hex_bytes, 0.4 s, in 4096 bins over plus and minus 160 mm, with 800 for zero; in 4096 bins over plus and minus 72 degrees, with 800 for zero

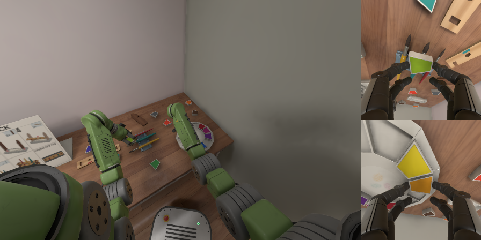R 36 667 528, 23 92 32, -81 0 59, 43, tips 18 -29 147, 18 30 147, -18 27 147, -18 -27 147. L -301 618 402, 23 93 28, -78 1 62, 43, tips 18 29 147, 18 -30 147, -18 -27 146, -18 28 146. Base. Camera 709, 0 75 66, 100 0 0

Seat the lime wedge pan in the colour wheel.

7F78007F4800800800A288007D68058008468028008188018007E17FF7F77F78057FA7FF812C77800800800800800800800800800800800800800800800
